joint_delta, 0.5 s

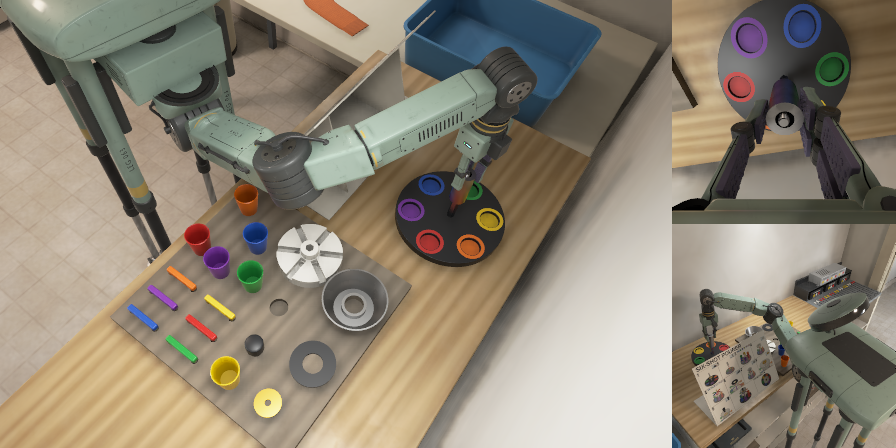R joints 7 114 -80 74 -69 105 -109, 695 310 1038, 1 0 -100, 0 100 0, 32. Torso joints 606. Base. Camera 958 -302 1826, -37 37 -85, 67 74 4

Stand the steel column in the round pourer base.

R521455477565473449524492 B500500500
